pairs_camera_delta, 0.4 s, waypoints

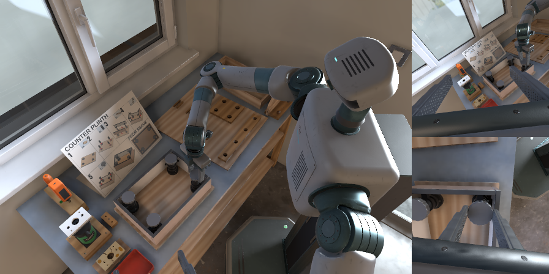R -42 159 1231, 0 62 78, 67 58 -46, 54. L -118 280 618, -41 -38 83, 91 -14 38, 128. Base. Camera 1205, 0 -62 -78

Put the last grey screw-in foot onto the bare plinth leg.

R: position x=+0 y=+5 z=+6 rotation rx=+0.1 ry=+21.2 rz=+27.3 grip=-10 | L: position x=+0 y=-1 z=+0 rotation rx=+0.0 ry=+0.0 rz=+0.1 | base forward=+0 left=+0 turn_left=+0.0
